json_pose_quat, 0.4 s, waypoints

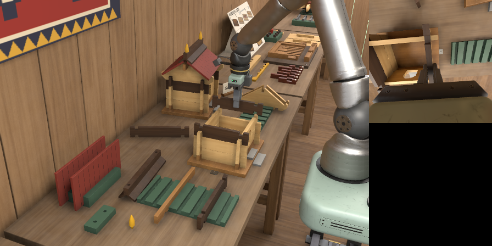R 439 -230 165, 0 0 -100, -1 -100 0, 11. Base. Camera 78 1155 787, 34 -83 -45, -92 -38 1
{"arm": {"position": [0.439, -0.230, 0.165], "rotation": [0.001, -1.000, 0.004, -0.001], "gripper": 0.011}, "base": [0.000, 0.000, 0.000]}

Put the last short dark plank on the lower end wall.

{"arm": {"position": [0.438, -0.230, 0.150], "gripper": 0.000}}
